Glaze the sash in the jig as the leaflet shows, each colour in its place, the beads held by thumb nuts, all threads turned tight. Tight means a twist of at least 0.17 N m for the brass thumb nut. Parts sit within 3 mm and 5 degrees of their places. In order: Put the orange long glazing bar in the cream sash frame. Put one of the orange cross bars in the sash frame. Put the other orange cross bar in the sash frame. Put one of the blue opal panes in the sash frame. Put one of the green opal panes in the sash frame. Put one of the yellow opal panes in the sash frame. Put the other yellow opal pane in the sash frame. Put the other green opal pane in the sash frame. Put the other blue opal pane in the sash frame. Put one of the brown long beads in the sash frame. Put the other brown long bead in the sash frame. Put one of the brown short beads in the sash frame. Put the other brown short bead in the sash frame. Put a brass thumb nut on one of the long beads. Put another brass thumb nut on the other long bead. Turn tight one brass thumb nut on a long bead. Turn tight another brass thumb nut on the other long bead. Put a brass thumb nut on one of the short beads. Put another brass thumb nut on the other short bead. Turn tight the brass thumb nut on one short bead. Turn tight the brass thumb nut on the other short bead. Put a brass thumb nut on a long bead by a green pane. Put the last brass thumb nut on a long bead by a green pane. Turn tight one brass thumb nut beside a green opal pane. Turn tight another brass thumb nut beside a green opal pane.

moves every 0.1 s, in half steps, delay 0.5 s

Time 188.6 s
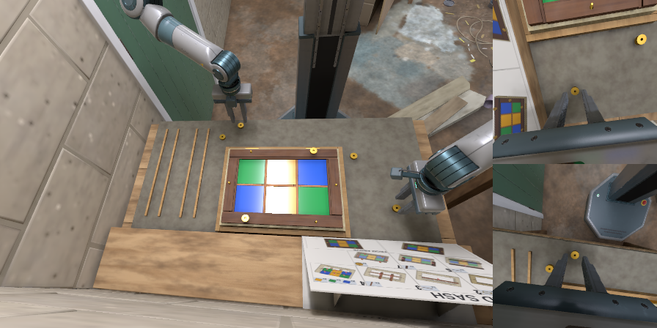C561 R464703403500600500600500491036e403608456 L587703311500600500509500600035e648589349

R502504501 L502504501
hold
R502500501500500500464 L501500503500500500465
L501498503
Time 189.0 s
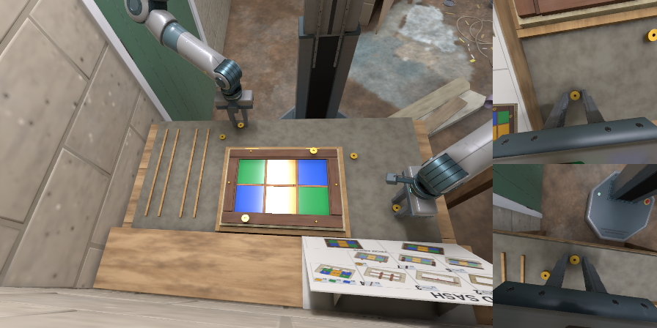C561 R464711403500600500600500491036e405612456 L587711311500600500509500600035e645594350

hold
hold
hold
hold
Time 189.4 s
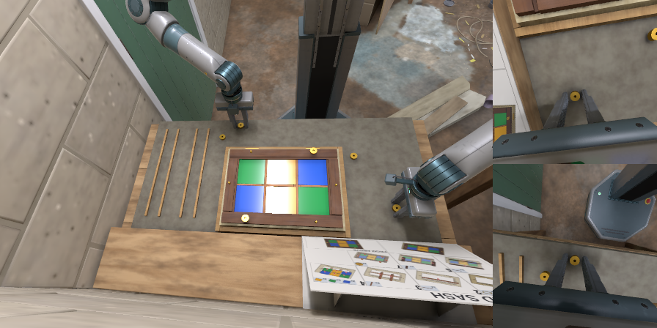C561 R464712403500600500600500491036e405613456 L587712311500600500509500600029e645595350

R501488503 L502488501
R501472503 L502474501
R501442503 L502442501
R500418500500498500500 L501418503
R501414492500494500500 L491414507500496500500
R498428476500484500500 L477426515500490500500
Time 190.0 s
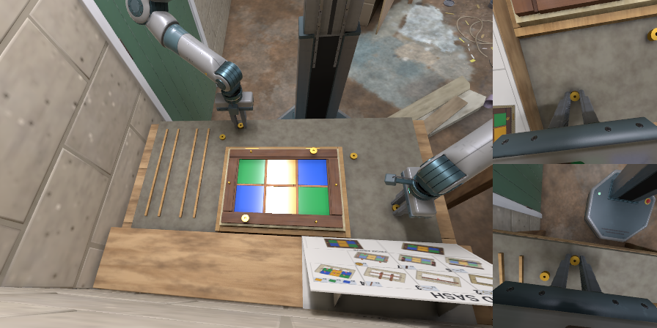C561 R464712403500600500600500491023e405613456 L587712311500600500509500600023e645595350

R495452440500460500500 L444452528500472500500
R487472403500434500500 L412472540500450500500
R485486370500408500500 L379486555500424500500e436554499
R482490350500390500500 L359490562500402500500e426602519
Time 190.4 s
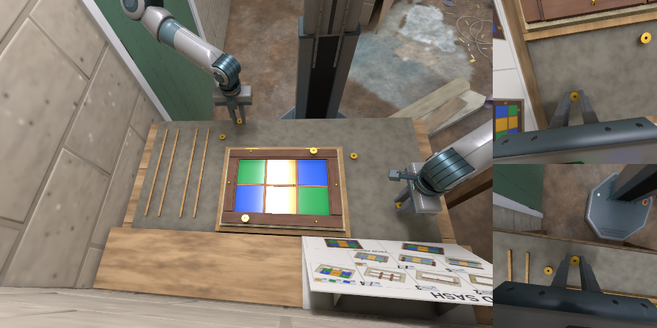C561 R463703403500600500600500491023e403609456 L587703311500600500509500600023e648591349

R481490341500380500500 L356492565500386500500e417624533
R480490338500378500500 L361492563500378500500e410606530
R481490341497376501500 L381492554498376499500
R482492344497376501500 L404494545498376499500
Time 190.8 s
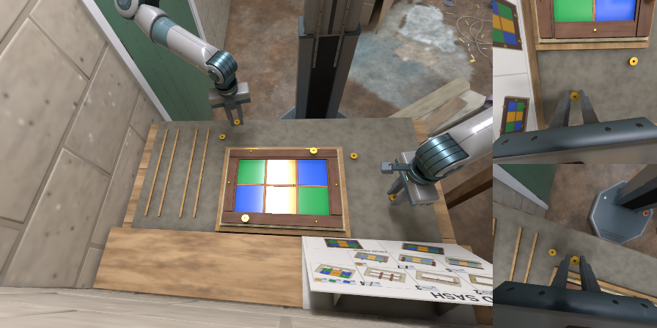C561 R462695393500600500599500515023e401606450 L578695315500600500492500600023e647586347

R484492357497374501500 L432498532497374501500
R487494375497372501500 L460500521499372502500
R490496407497368501500 L483502511499368502500
R494498442497366501500 L496504505500366500500
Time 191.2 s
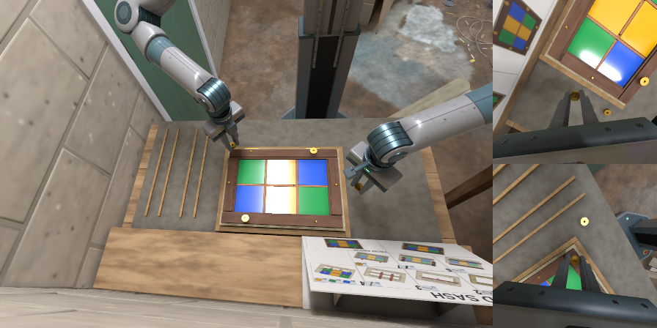C561 R458695367501600501569499572023e405607433 L554694325500600500435500576023e634602351

R498500471497364501500 L501506503500364500500
R499502491498364499500 L501508503500364500500
R500506500500364500500 L501510503498366499500
R501508503500366500500 L501512503498366499500
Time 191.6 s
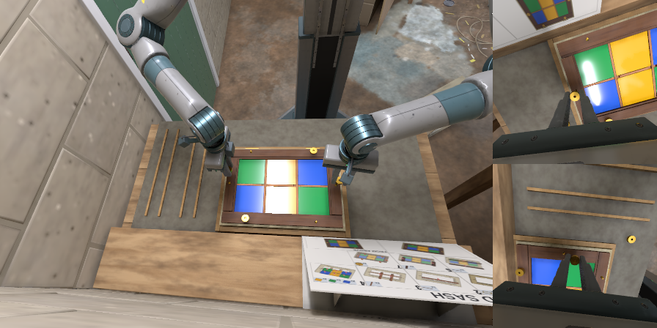C561 R456694346501600501514499599023e411607416 L544694330500600500403500524023e624611354

R501510503500366500500 L501512503500374500500e477552543
R502508501500366500500 L504510501500388500500e477548543
R502508501500374500500 L504508501500414500500
R502508501500388500500 L504506501498442499500
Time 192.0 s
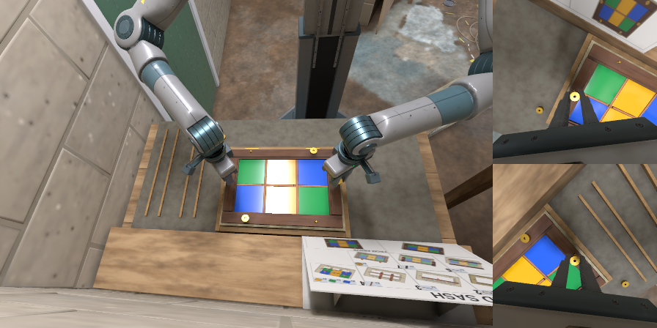C561 R455695339500600500435500576023e412604409 L543695330500600500418500443023e623619359

R503506503500414500500 L502502501498468499500
R501504503500442500500
R502500501500468500500 L502498501
hold
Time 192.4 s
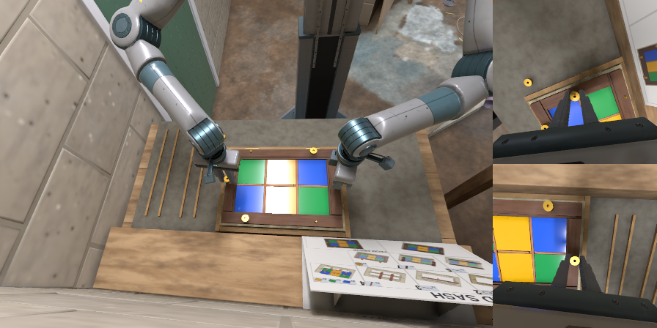C561 R455697339500600500402500520023e412601407 L543697331499600500466500406023e621627366

hold
hold
hold
hold
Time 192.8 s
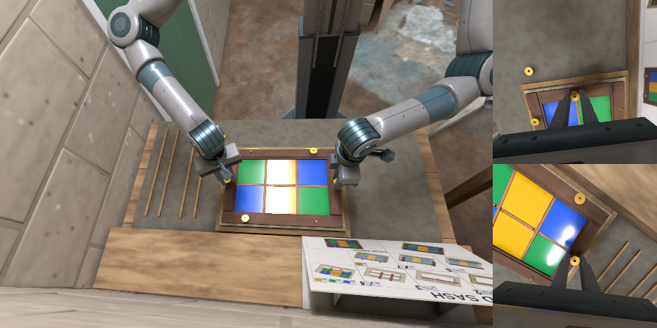C561 R455698339500600500406500465023e412599405 L543698330500600500492500400023e619630369

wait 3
R501502503 L502502501
R501506503 L502506501
R501510503 L501510503
R501510503 L501512503
R503510503 L501510503
R504508501 L501510503
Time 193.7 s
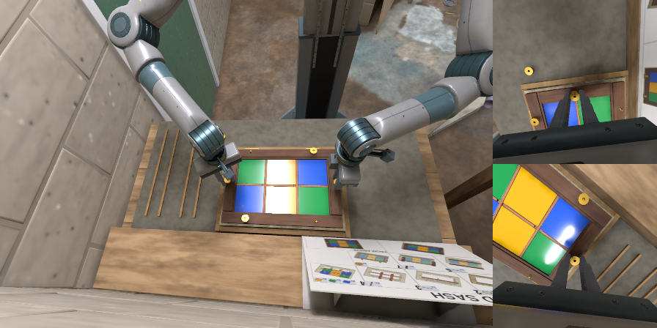C561 R455698339500600500408500461023e412599405 L543698330500600500492500400023e619630369

R504508501 L501508503
R501506503500506500500 L501508503500508500500
R501504503500546500500 L502504501500548500500
R501502503500592500500 L502500501500594500500
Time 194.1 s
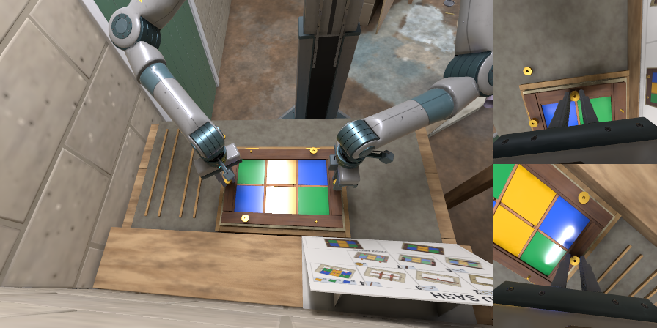C561 R454700339500600500408500461023e412600405 L543700330500600500492500400023e619631370

R501502503500630500500 L502500501500628500500
R501502503500646500500 L502500501500644500500
R501502503500654500500 L502500501500652500500
R501502503500658500500e509526510 L502500501500656500500
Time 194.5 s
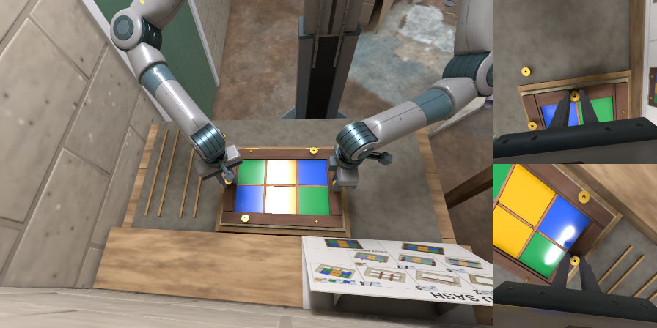C561 R455702338500600500407500463023e413601405 L543702330500600500490500401023e619631370

R501502503500660500500 L502500501500658500500
R501502503500660500500 L502500501500660500500
R501502503500660500500 L502500501500660500500
R501502503500660500500 L502500501500660500500
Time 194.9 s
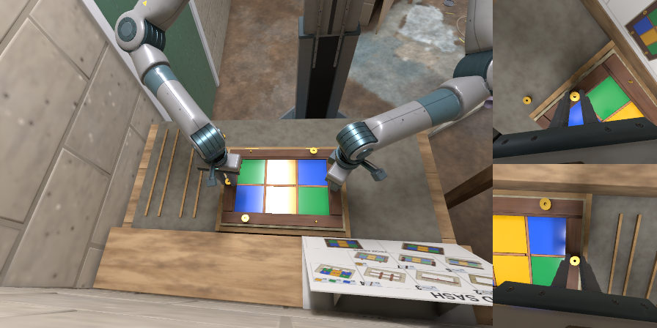C561 R454702338500600500405500530023e413604407 L543702330500600500429500430023e620626365

R501502503500662500500 L502500501500660500500
R501502503500662500500 L502500501500660500500
R500502504500662500500 L502500501500660500500
R500502504500662500500 L502500501500660500500
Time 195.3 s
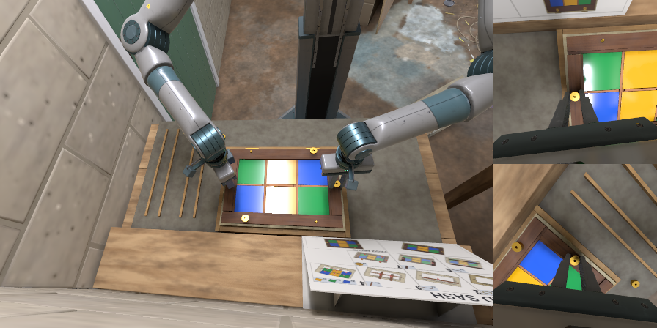C561 R454702339500600500463500593023e414608409 L543702331500600500401500511023e622618358

R501502503500662500500 L502500501500660500500
R501502503500660500500 L502500501500660500500
R501502503500660500500 L502500501500660500500
R501500503500660500500e530540516 L502500501500660500500
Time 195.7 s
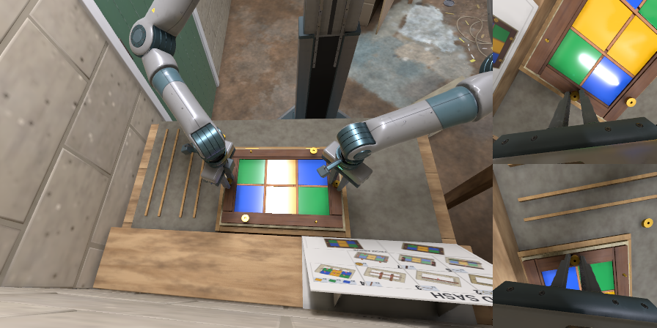C561 R454702339500600500550500587023e416613412 L543702331500600500446500584023e621610353

R501500503500660500500 L502500501500658500500
R501500503500658500500 L504500501500656500500
R501500503500656500500 L504500501500654500500
R501500503500654500500 L504500501500654500500
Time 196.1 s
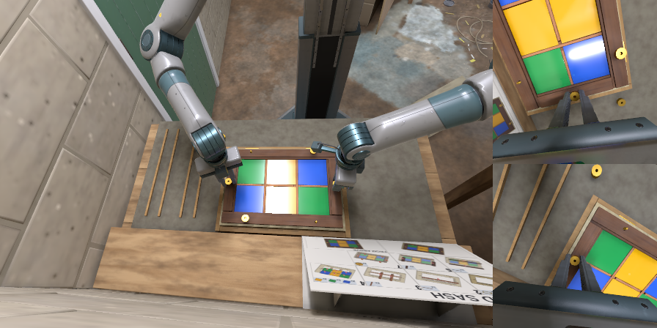C561 R454702339500600500599500516023e420619415 L543702330500600500533500594023e620603349

R501500503500654500500 L502500501500652500500
R501500503500652500500e553548512 L504500501500652500500
R501500503500652500500 L504500501500652500500
R501500503500652500500 L504500501500652500500
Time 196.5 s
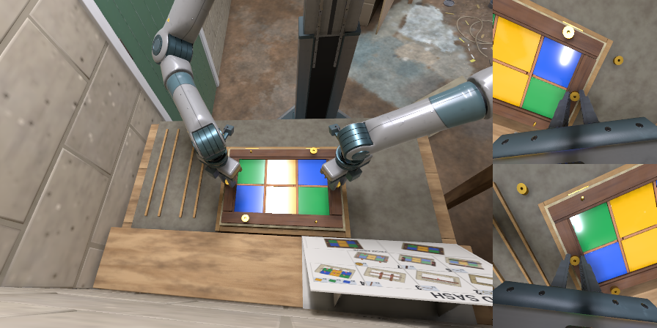C561 R455702339500600500574500433023e425626418 L543702330500600500594500535023e618597346

R502500501500654500500e570550507 L504500501500632500500
R502500501500656500500 L504500501500586500500
R501500503500636500500
R501500503500590500500 L504500501500514500500
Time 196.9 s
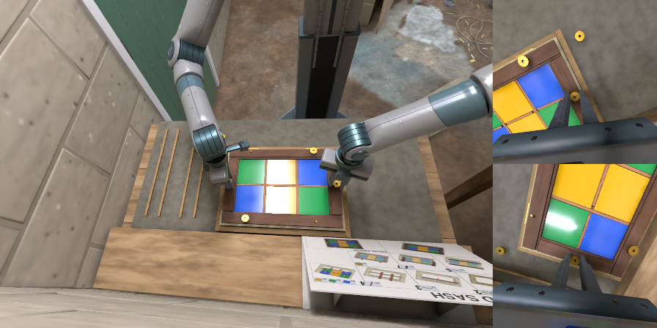C561 R455702339500600500509500400023e433634421 L543702330500600500592500461022e616592344

hold
R501500503500516500500
hold
hold
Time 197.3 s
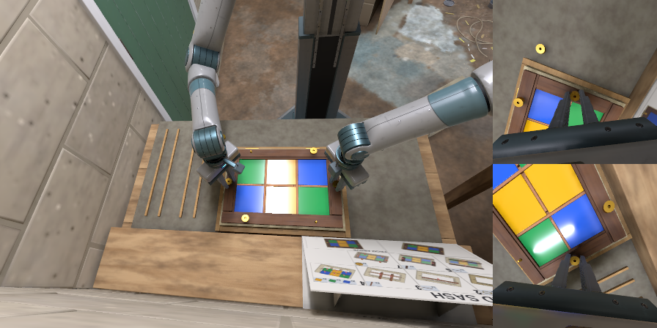C561 R455702339500600500423500436023e443642423 L543702330500600500539500408022e614589343

R501500503499452502510e469482497 L502500501500452500510
R501500503499404502507 L504500501500404500508
R501498503500364500500 L501498503500366500500
R501496503501352498500 L501496503500352500500
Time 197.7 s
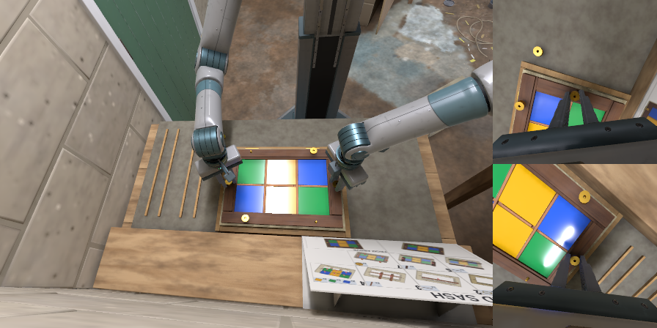C561 R455702339500600500408500461023e449646423 L543702330500600500536500407022e613588343

R501496503501348498500 L500498504500348500500
R501498503501348498500e434446482 L501498503500348500500
R501496503500348500500 L501498503500348500500
R501498503500348500500 L502498501498348499500
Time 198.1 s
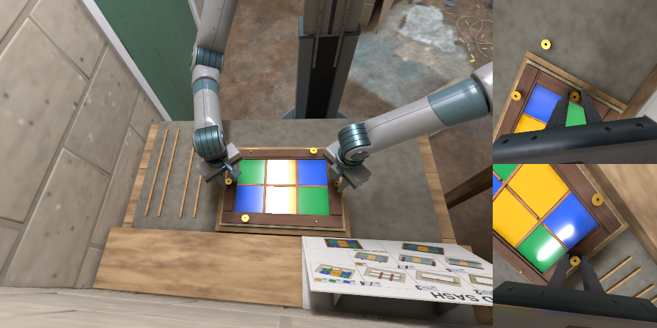C561 R454702339499600500423499436030e446644423 L543702330500600500561500421030e614589343

R501498503501346498500 L502498501498346499500
R501496503501344498500 L504500501498344499500e510530514
R501496503501342498500 L504498501499342502500
R501496503500342500500 L501498503499340502500
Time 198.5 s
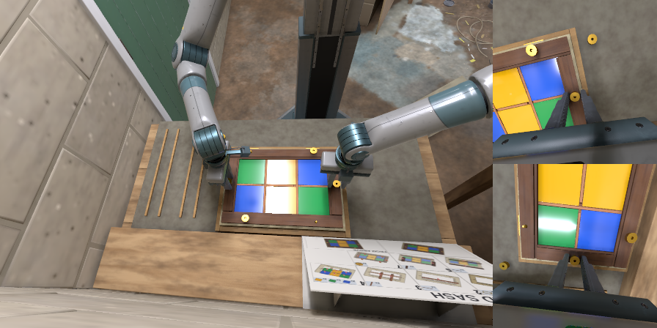C561 R454702339500600500497500400030e435636422 L543702331500600501600500494030e616594345

R502498501500342500500 L501498503499340502500
R501498503500340500500 L501500503500340500500
R501498503500340500500 L504500501500340500500
R501496503500340500500 L502498501498340499500
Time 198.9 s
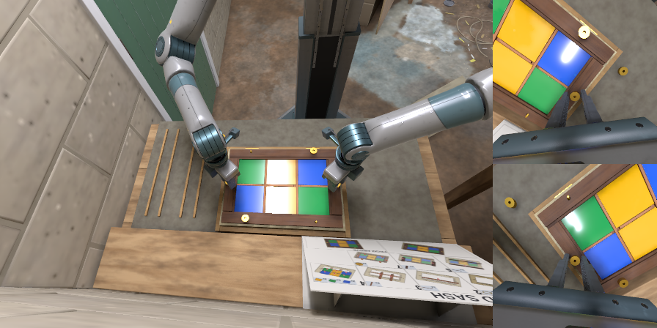C561 R454702339500600500574500433030e426628419 L543702330500600500570499572030e618599347

R504498501500340500500 L501498503498340499500
R501498503500340500500 L501498503498340499500
R501498503500340500500 L502498501500340500500
R501496503500340500500 L504500501500340500500
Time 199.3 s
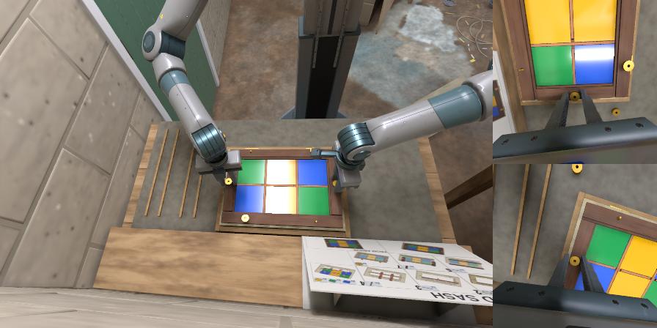C561 R454702339500600500599500516030e421621416 L543702331500600500487500599030e621605350

R501496503500340500500 L504500501500340500500
R502496501500340500500 L501500503500340500500
R502496501500340500500e493466474 L501498503498340499500
R502498501500340500500 L501498503498340499500
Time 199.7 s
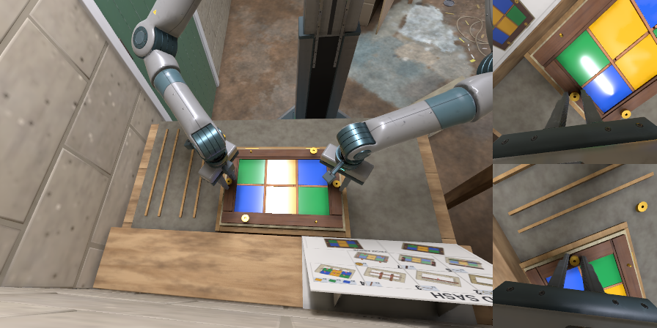C561 R454702339500600500549500587030e417615413 L543702331500600500414500552030e622612354

R501498503500342500500 L502498501498342499500
R501498503500344500500 L504500501500344500500
R501496503500346500500 L504498501500398500500
R503496503500348500500 L503498503500490500500
